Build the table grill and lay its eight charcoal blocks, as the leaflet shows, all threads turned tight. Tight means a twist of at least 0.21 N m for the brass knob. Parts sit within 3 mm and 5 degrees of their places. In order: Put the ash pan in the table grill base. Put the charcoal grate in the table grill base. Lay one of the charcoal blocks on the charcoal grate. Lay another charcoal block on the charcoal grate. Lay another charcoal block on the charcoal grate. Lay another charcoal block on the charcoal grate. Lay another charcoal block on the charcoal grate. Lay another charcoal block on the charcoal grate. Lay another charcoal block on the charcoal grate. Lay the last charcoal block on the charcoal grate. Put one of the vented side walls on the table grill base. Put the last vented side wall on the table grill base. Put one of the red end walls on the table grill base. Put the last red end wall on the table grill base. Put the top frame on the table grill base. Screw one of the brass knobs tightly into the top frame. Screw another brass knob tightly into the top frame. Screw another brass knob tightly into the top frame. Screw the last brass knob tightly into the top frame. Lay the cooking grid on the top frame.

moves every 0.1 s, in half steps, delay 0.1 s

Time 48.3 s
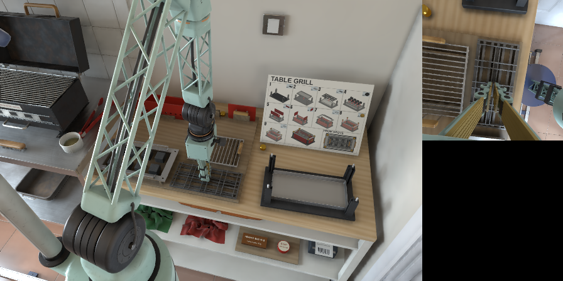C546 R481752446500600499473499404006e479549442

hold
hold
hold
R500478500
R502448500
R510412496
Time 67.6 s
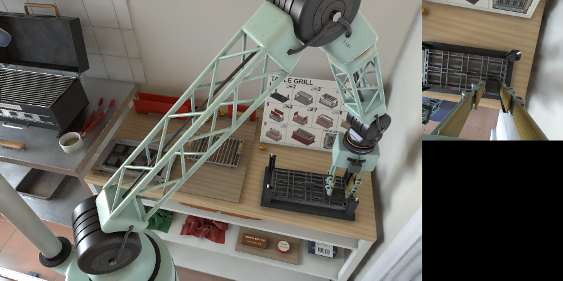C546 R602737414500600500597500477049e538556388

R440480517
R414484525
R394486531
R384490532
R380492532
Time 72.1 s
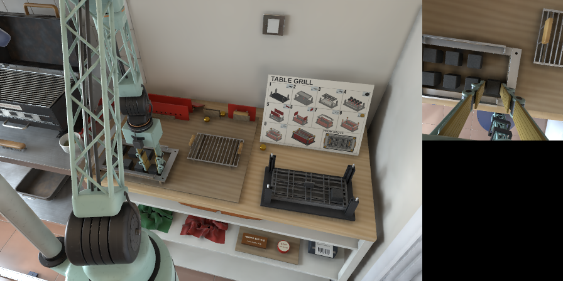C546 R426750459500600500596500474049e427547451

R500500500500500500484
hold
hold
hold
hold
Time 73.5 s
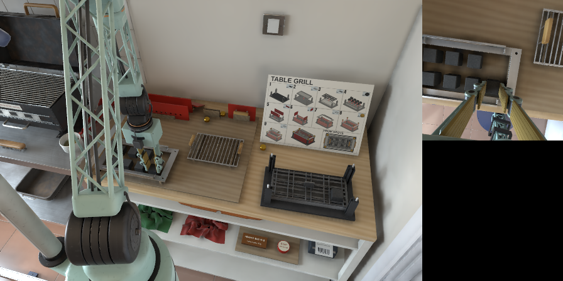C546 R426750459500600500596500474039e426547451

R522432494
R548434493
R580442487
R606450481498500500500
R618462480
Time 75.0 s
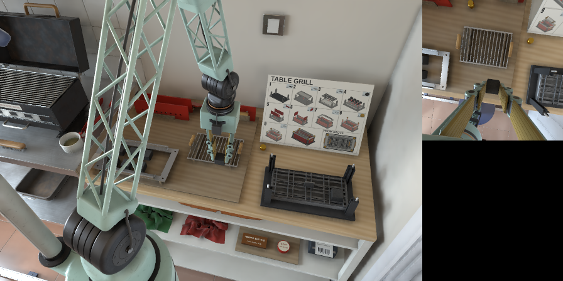C546 R500723447497600501597503475039e478528410

R628496476498498494500
R630498476
R628500476
R628502476
R628504476
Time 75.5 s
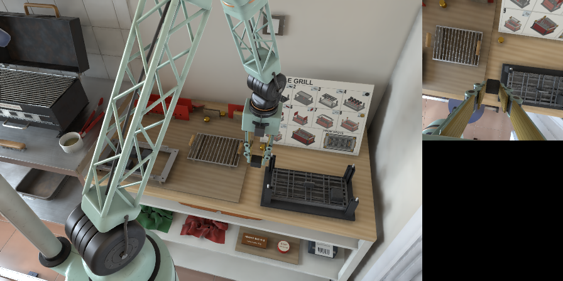C546 R534721441497600501597503476039e496532403

R628504478
R628506478498498494500
R630508478
R628510476
R628512476
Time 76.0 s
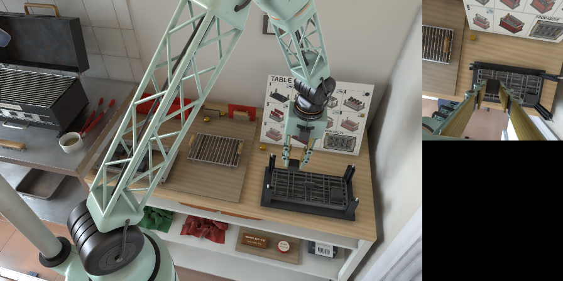C546 R567722435497600501597503477039e514540398

R626514478
R614518482
R596522483
R574524487
R552526491
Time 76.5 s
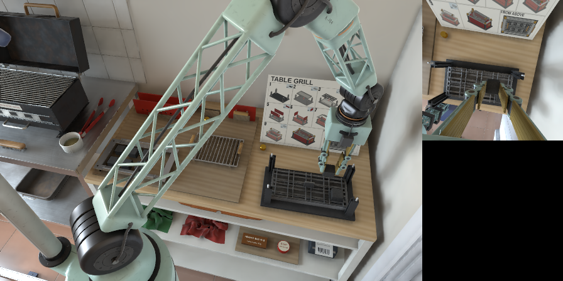C546 R598726430497600500597503477039e531552394

R528524494
R510520496
R502512500
hold
R500502500
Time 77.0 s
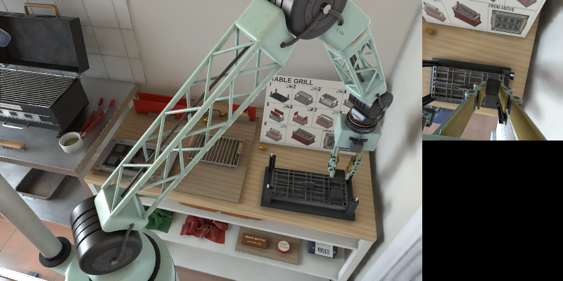C546 R605731429500600500597500477039e536557394

hold
R500502500
R500516500
R500534500
R502542500
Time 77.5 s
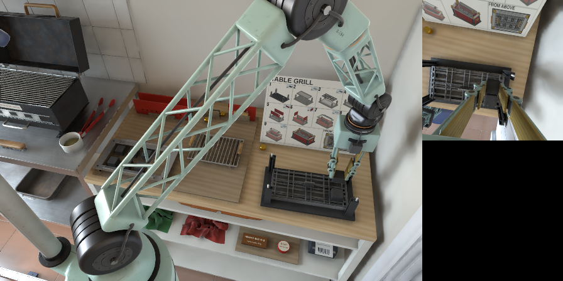C546 R605733429500600500597500477039e537558395

R500536498500498498500
R500524498
R500518500
R500510500
hold
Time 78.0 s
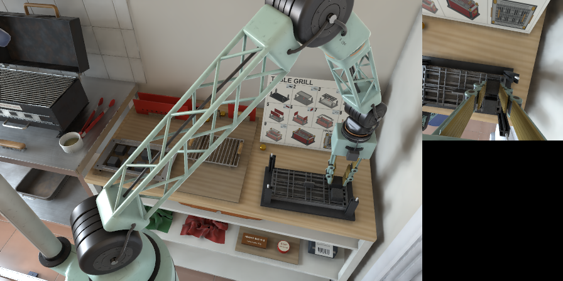C546 R605741429500600500598500478039e540562396

hold
hold
R500500500500500500510
hold
hold
hold
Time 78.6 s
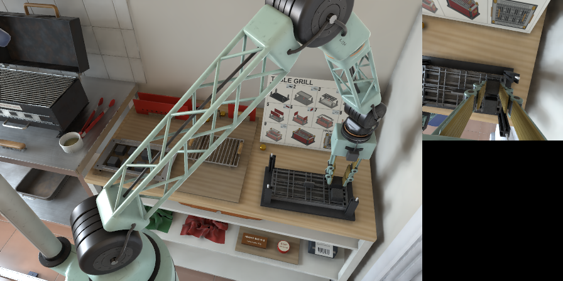C546 R605741428500600500598500478047e540563396

hold
hold
R500478502
R496458502
R474446508
R448454515
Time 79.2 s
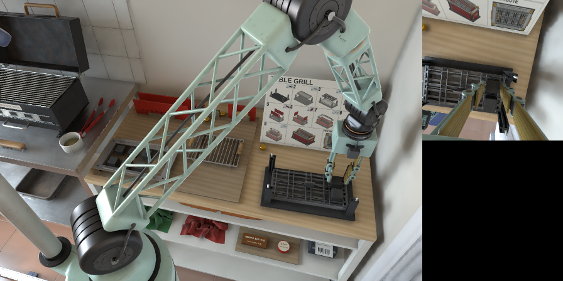C546 R605737429501600500598499478049e538560396

R414460525
R392466533500502502500
R379474536
R375480538
R375484536
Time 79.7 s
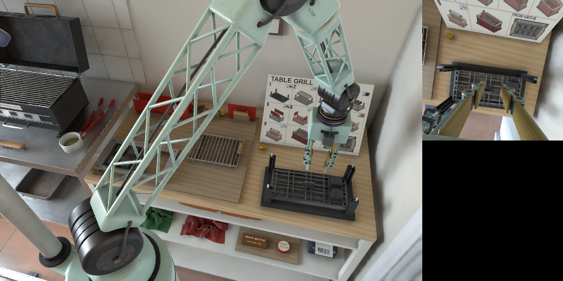C546 R582726435502600501597498477049e521546398

R373488536
R373490536
R373494538
R373494538500502506500
R373496538
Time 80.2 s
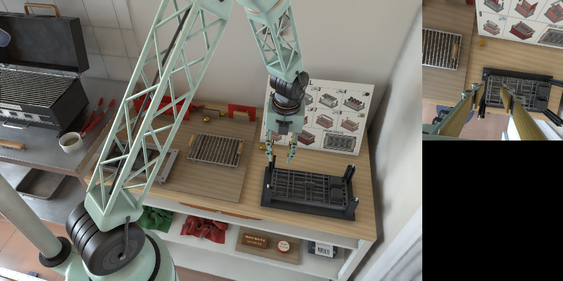C546 R549723445502600500597498477049e502537405

R375496536
R375498536
R373500536500500506500
R373502536
R373504536
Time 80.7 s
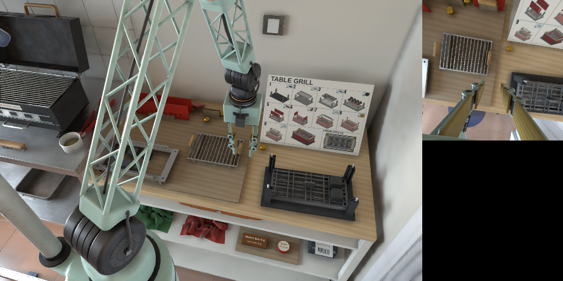C546 R515722455502600500597498476049e482531413

R371504538
R371506538502502506500
R373506538
R375508536
R373510536
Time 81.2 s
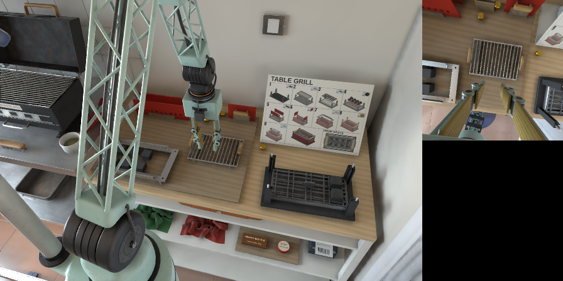C546 R482723464502600500597498474049e462530422

R373512538
R373514538500500506500
R375518538
R375522538
R375528536
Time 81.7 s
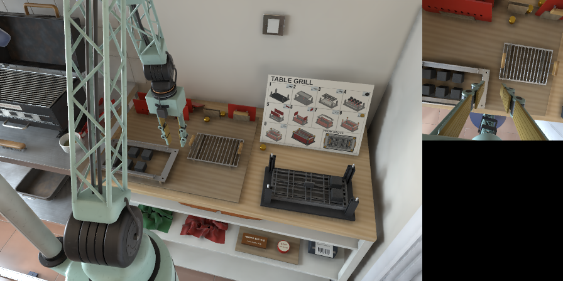C546 R449727474503600499597497474049e441532431

R380532534502502506500
R394540531
R414544525
R446548515
R474546510
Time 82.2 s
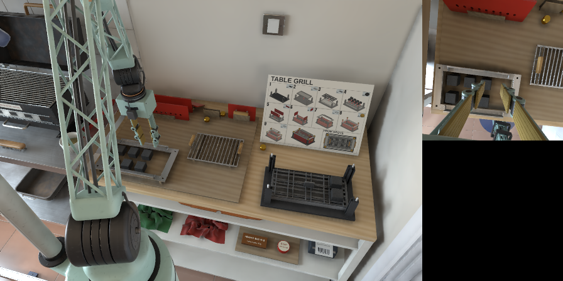C546 R420736482503600499596497473049e421540443

R492534504
R498522502
R500510500
hold
R500500500
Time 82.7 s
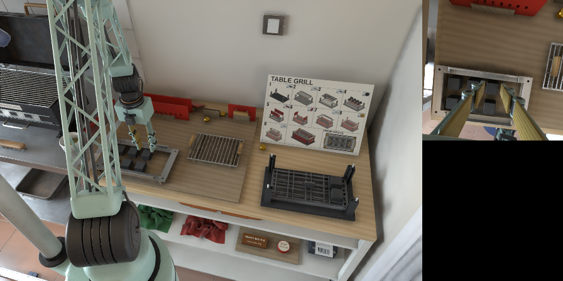C546 R417743483500600499596499473049e419546449

hold
R500502498
R496510490
R494518482
R494524484
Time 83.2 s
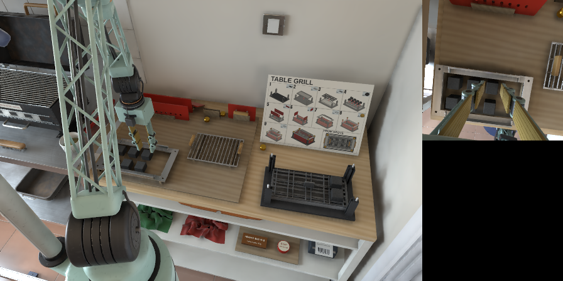C546 R416744482500600500596500473049e419546450

R498524492
R500520498
R500512500
R500504500
hold
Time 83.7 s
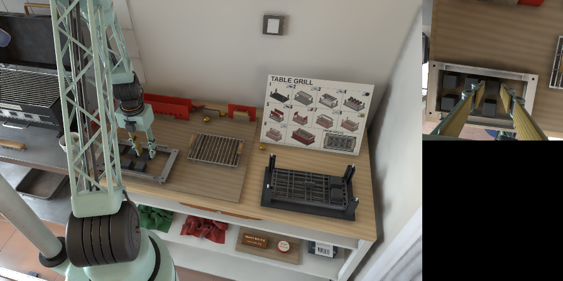C546 R416749480500600500596500473049e418550453

hold
R500500500500500500484
hold
hold
hold
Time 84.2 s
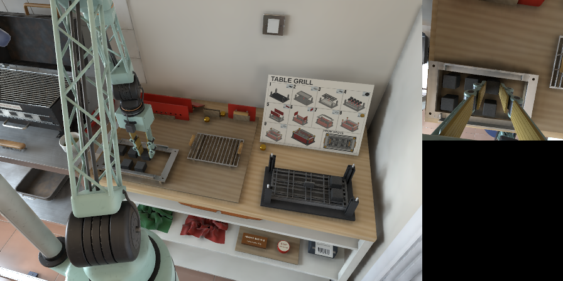C546 R416750480500600500596500473040e418550454

hold
hold
hold
R500500500500500500490
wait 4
R500476500
R504450498
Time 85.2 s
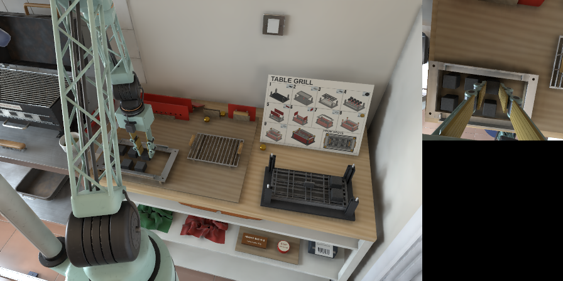C546 R416750480500600500596500473039e418550454

R522432490
R544434485
R576440473
R601450463
R613462458
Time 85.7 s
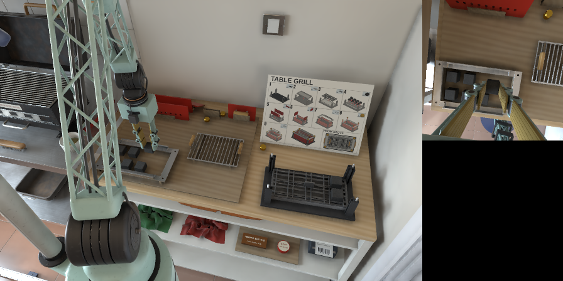C546 R425734477499600501596501474039e426537439

R617470456498498498500
R619476454
R619480456
R619484454
R621486454
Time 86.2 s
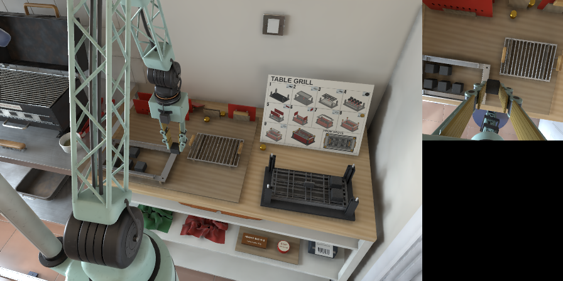C546 R455726466497600501597503475039e449530426

R621490454
R621492454496498494500
R623494454
R623494454
R623494454
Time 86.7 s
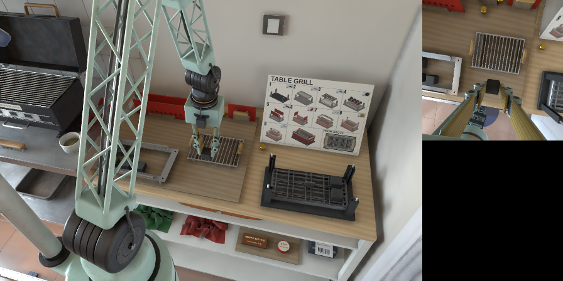C546 R487723454497600501597503476039e469528415

R623496454
R621498454
R621500454
R621502454496498494500
R623504456
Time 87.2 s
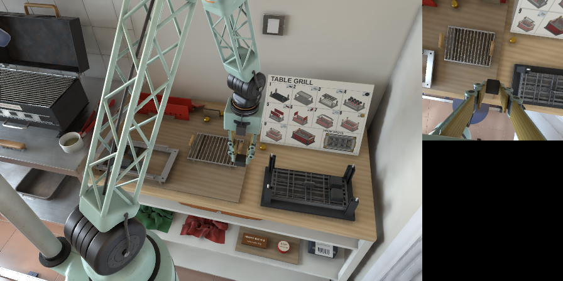C546 R519721442497600501597503476039e488530405

R623504456
R621506454
R623508454
R623510454
R621514454
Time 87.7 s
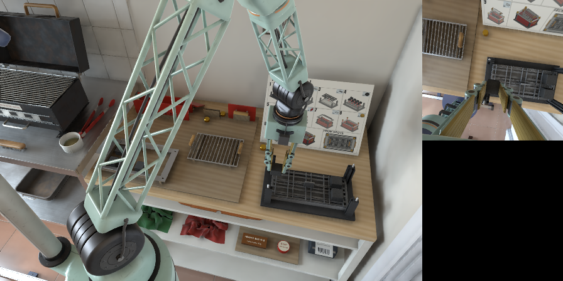C546 R551722431498600501597503476039e506535396

R617516456498498494500
R605518461
R588520467
R564524475
R544526483
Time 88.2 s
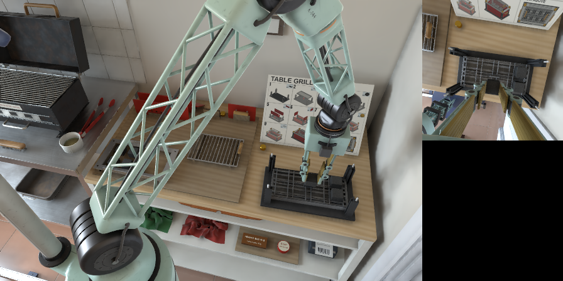C546 R579726420498600501597503477039e523543389

R524524492
R508518498
R500510500
hold
R500502500
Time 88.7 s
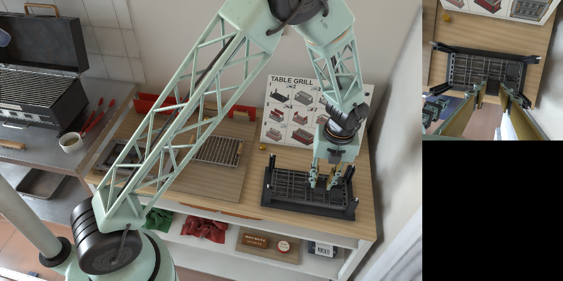C546 R585731418500600500597500477039e528547390

hold
hold
hold
R500518500
R500538500
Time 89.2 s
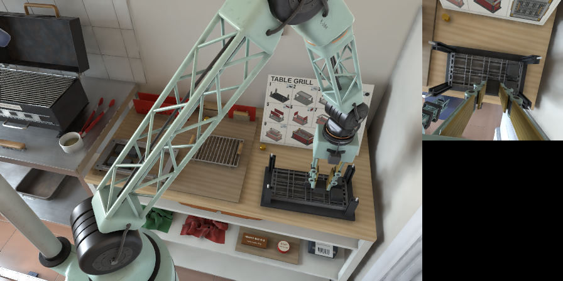C546 R585731418500600500597500477039e528548390

R500542500
R500532500
R500522500
R500518500
hold
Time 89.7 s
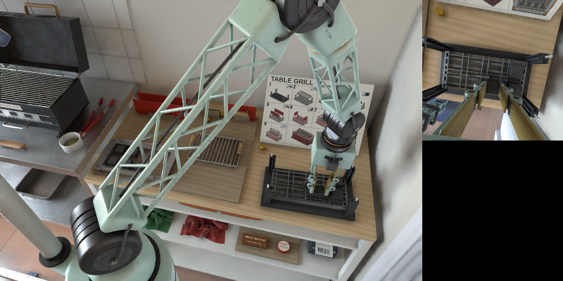C546 R586740418500600500597500477039e533553392

hold
hold
R500502500500500500510
hold
hold
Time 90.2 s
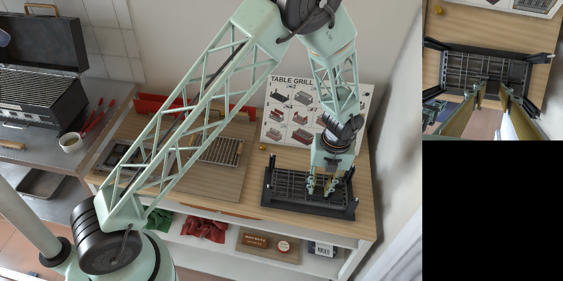C546 R585741418500600500597500477046e533554392

hold
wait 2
R500480500
R498464502
R486462504
R468474510
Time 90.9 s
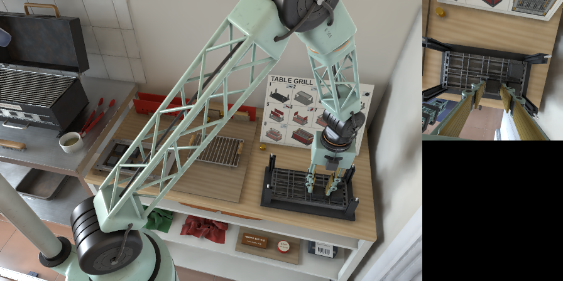C546 R585737418500600500597500477049e531551391

R440482517
R414482525
R394486531
R386488532500502502500
R382492532
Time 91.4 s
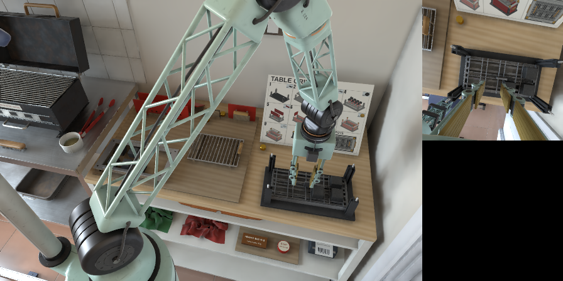C546 R568732423501600500597499477049e519543395

R380494534
R378496534
R380496534
R382498534
R380498534
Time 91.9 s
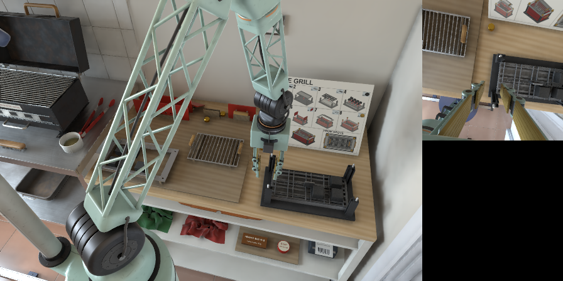C546 R536730432502600500597498476049e501536404

R380498532500502506500
R382500534
R382500534
R380500532
R380502532
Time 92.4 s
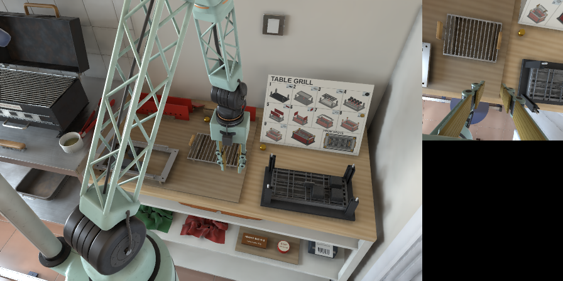C546 R504730441502600499597498475049e482532414

R380504534
R382504534502504506500
R384504532
R388504530
R390506530
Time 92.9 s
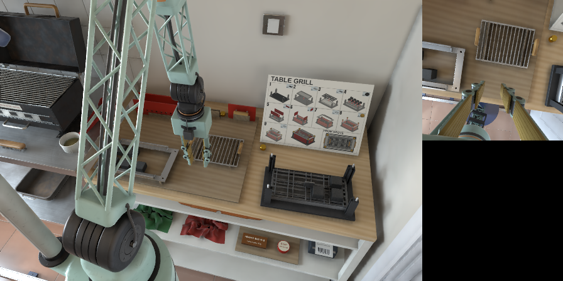C546 R472730450501600500597499476049e461531424

R390506532500506504500
R390508532
R386508534
R384512534
R388514532
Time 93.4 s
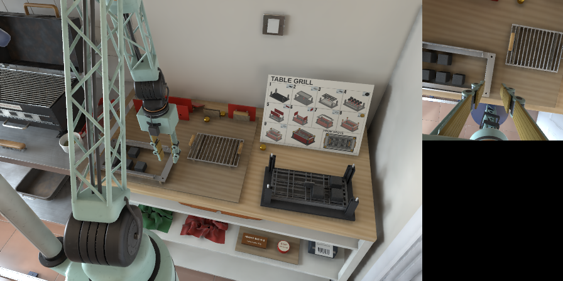C546 R442732458502600500597498475049e438533432

R392516533
R406520529
R424524523
R452528515
R474530508
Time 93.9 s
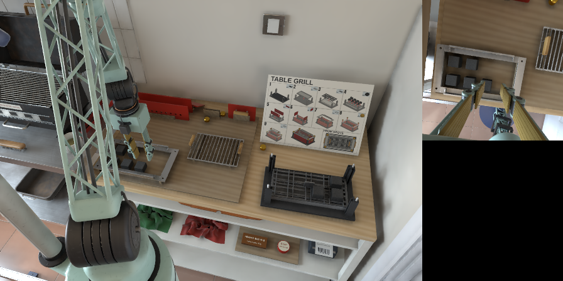C546 R416737465502600499597498475049e417538439

R490528504
R496520502
R500512502
hold
hold
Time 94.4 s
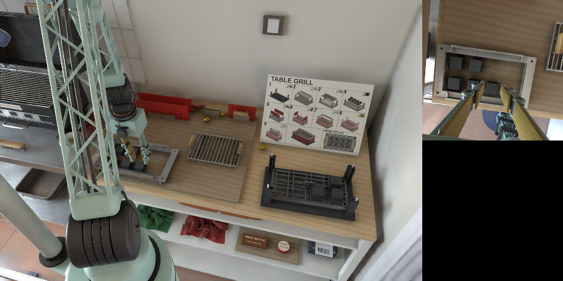C546 R412743466500600500597500474049e415543445

R496510490
R494520480500502500500
R494524484
R498522494
R500518500
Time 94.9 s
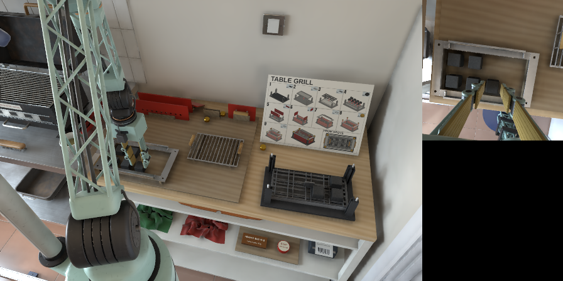C546 R411747463500600500596500473049e414545448

R500512500
R500506500
hold
hold
R498498500500500500484
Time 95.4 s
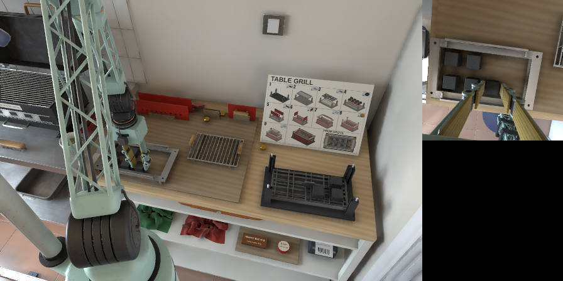C546 R411750464500600500596500473049e413548451

hold
R500500500
hold
hold
hold
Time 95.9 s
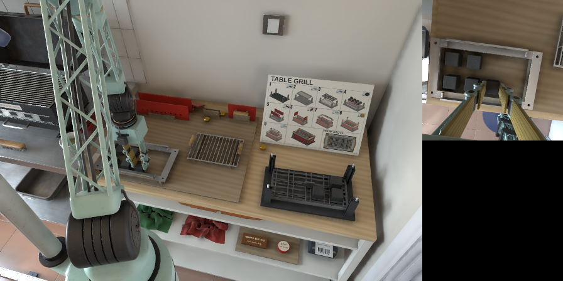C546 R411749464500600500596500473039e413548451

hold
R500502500500500500490
hold
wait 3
R500476500
R504450500
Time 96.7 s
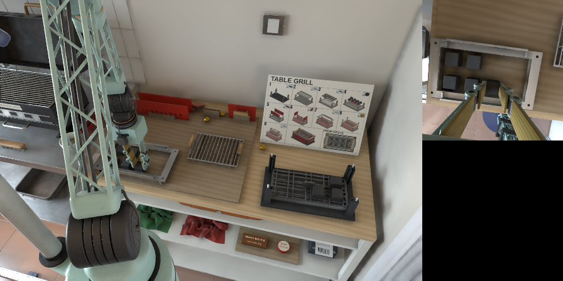C546 R411749464500600500596500473039e413548451

R522432494
R546434493
R580440485
R606450479
R620462478
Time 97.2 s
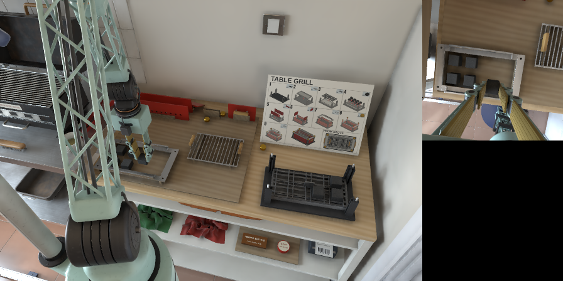C546 R421734462499600500596501473039e423534435

R622470480498498496500
R622476478
R620480478
R620482478
R622486478
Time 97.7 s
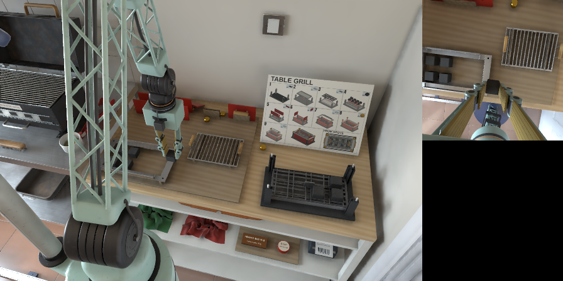C546 R452726457498600501596503473039e447528424

R624488476
R626490476498498494500
R628490476
R628492476
R628496476
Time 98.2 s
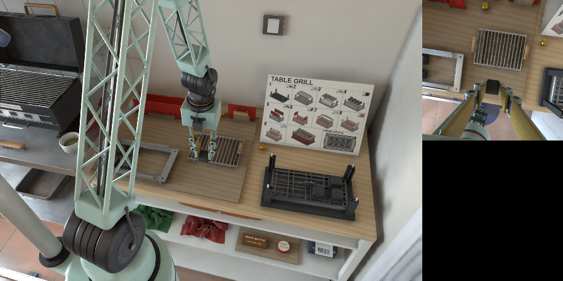C546 R484722451497600501597503475039e468527414

R630496476
R628498476498498494500
R628498476
R628502476
R628502476
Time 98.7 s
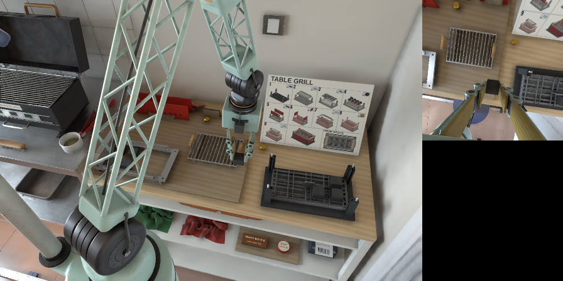C546 R518721445497600501597503476039e487530406

R628504476
R628506476
R628508478
R628510476498498494500
R628512476
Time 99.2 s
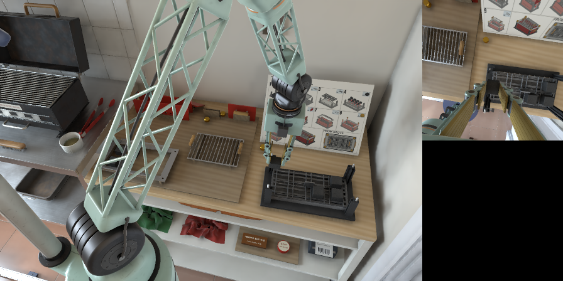C546 R551722439497600501597503476039e505537401

R624514478
R614518480
R598522483
R572524487
R552524491
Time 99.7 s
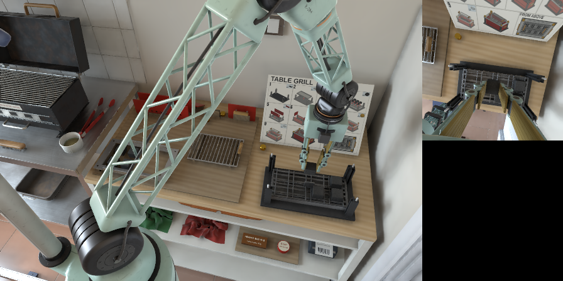C546 R582726434497600500597503477039e523547397

R530522494
R512520498
hold
hold
R500500500
